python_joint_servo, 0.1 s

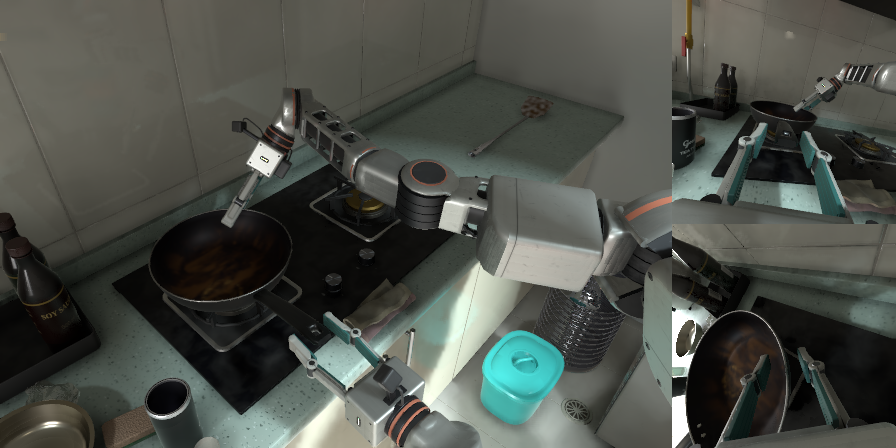R joints 113 15 80 39 97 111 -77, 831 -587 105, 55 29 -78, -5 -92 -38, 47. L joints 93 9 -89 101 -2 -48 -81, 652 -227 134, 63 -78 -1, -78 -63 0, 57. Torso joints 145. Camera 637 269 743, -3 -79 -62, -100 3 0
right.servo_j([1.974, 0.263, 1.404, 0.676, 1.699, 1.932, -1.344])
right.gripper.move(0.047)
left.servo_j([1.615, 0.153, -1.551, 1.768, -0.032, -0.839, -1.415])
left.gripper.move(0.057)
torso.move(0.145)

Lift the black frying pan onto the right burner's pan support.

right.servo_j([1.976, 0.264, 1.403, 0.674, 1.698, 1.933, -1.343])
right.gripper.move(0.007)
left.gripper.move(0.017)
